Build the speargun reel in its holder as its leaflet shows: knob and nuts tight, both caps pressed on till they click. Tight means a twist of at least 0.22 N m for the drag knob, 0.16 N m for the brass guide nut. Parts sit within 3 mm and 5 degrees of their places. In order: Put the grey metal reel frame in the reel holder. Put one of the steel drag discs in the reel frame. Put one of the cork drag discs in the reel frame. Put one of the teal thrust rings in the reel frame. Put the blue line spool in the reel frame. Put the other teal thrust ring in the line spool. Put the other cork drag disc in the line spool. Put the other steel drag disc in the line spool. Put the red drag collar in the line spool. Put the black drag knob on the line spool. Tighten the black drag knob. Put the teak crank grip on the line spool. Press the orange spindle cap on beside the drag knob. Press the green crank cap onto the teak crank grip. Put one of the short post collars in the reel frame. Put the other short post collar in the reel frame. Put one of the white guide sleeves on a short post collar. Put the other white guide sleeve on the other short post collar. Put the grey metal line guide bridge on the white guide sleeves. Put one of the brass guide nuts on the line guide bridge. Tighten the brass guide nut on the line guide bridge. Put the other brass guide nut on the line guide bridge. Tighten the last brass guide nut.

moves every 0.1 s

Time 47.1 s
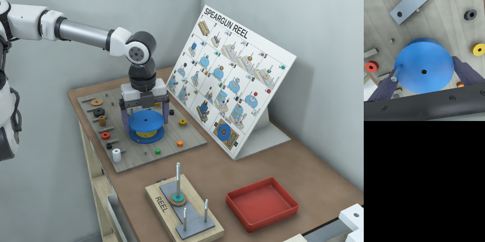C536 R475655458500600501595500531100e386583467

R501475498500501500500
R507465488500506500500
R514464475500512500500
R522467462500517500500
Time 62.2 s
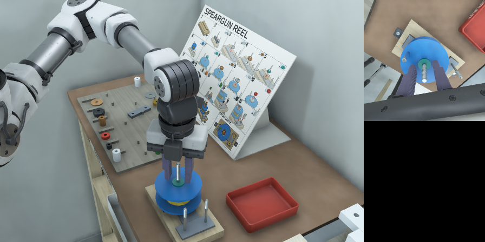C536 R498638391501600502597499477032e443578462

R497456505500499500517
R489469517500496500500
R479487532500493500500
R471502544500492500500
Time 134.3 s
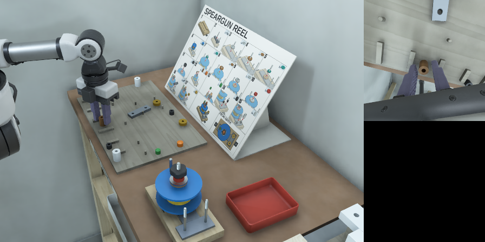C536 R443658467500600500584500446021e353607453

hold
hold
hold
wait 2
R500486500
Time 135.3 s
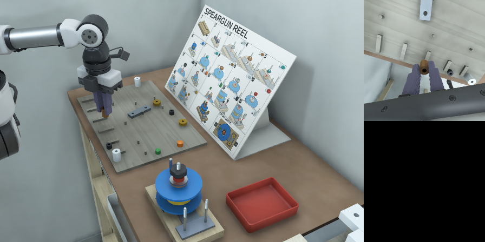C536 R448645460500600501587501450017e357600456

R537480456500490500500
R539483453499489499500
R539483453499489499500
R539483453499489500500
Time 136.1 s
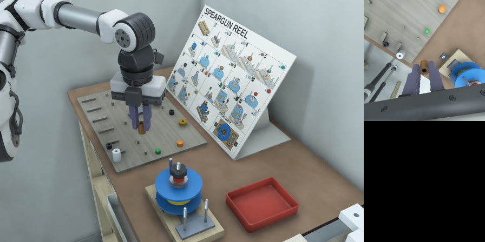C536 R478631422500600501598500479017e398578468

R539484454499489499500e566485499
R538484455500489499500e566490496
R534487460499490500500e561497494
R524496471500493500500e546506496
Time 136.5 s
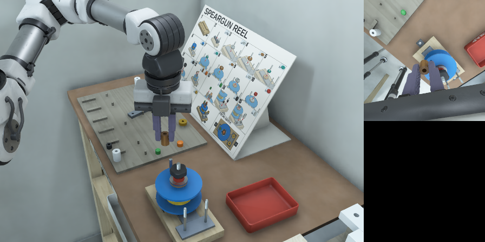C536 R492625404500600501600500493017e423572466

R514506483
R506508494500499499500
hold
R500501500
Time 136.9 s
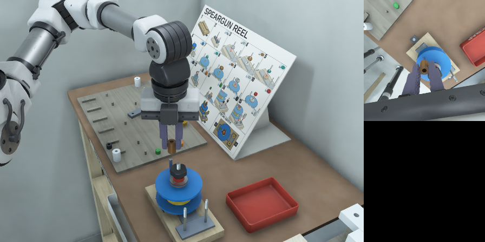C536 R494627401501600501600499495017e431575465

hold
hold
R498505496
R498511493500501499500
R498513494
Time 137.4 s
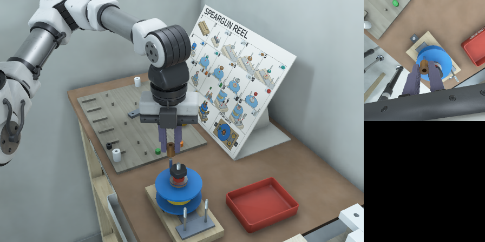C536 R494629400501600501600499495017e431576465

R500510498
R500505500
hold
hold
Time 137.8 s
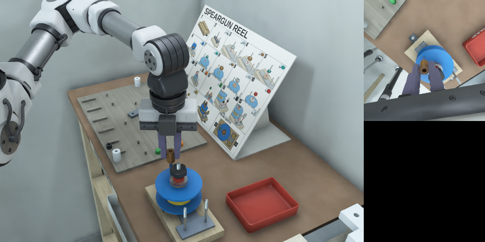C536 R494632399502600501600498494017e432577466

R500510500
R500519500
R500521500
R500515500500500499514
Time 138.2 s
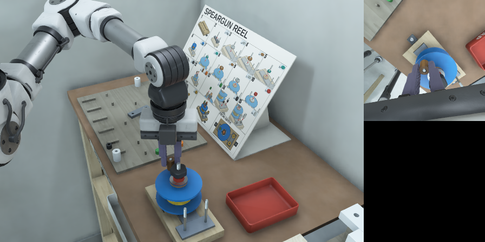C536 R494638399502600501600498494017e432579466

R499508500500500499507
hold
hold
hold
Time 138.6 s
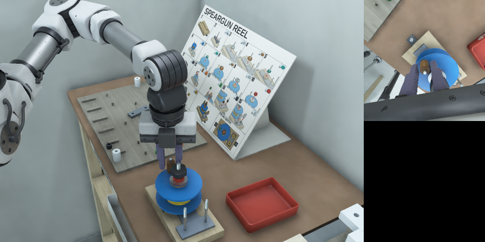C536 R494640399503600501600498494024e432580467

hold
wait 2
R500486500
R501474502500500500504
R502475514
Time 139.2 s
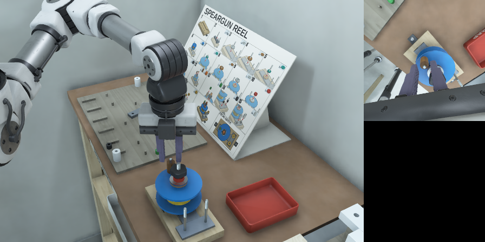C536 R494633400503600501600497494024e431578466

R503488528500500501500
R504504544
R504515555
R504520561500499501500
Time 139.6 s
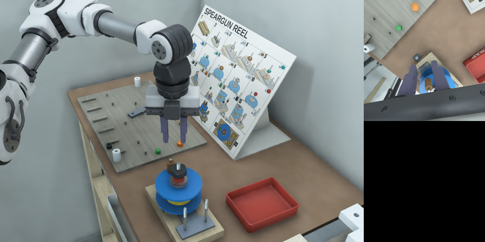C536 R496635418502600500600498494028e422582469

R504521562
R505523560500500501500
R505525554500500501500
R503526537
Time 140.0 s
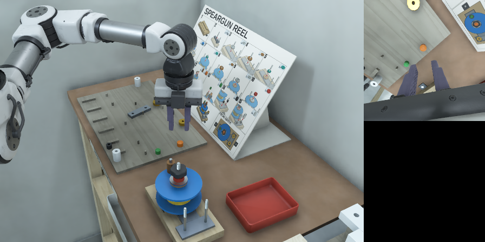C536 R498644441500600499600500495028e414590472

R502524519
R501516505
hold
hold
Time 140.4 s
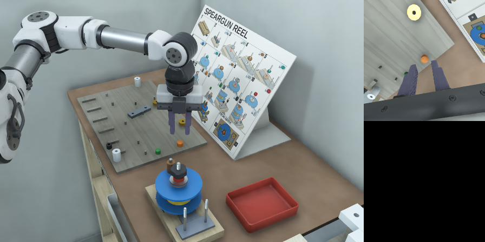C536 R499650444500600500600500495028e413593472

hold
R500513500
R501525499501500500500
R500529499
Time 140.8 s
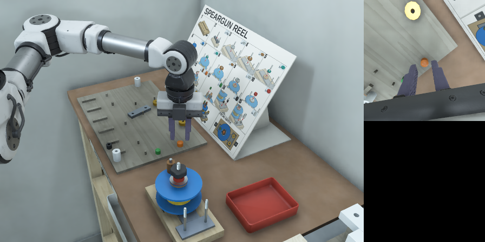C536 R499656444500600501600500495028e413595473

R501521499
R500512500
hold
hold
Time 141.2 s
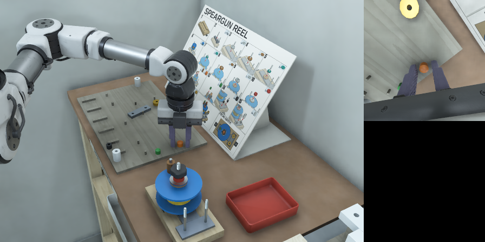C536 R499661444500600501600500495028e413598473

R500500500500500500472
hold
hold
hold
hold
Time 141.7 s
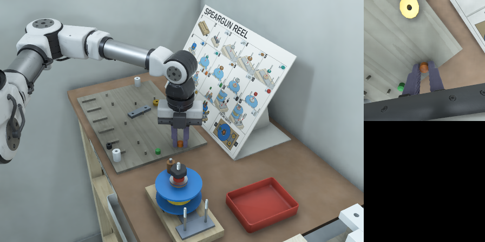C536 R499661444500600501600500495016e413598473

hold
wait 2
R500487500
R500474498
R500464486
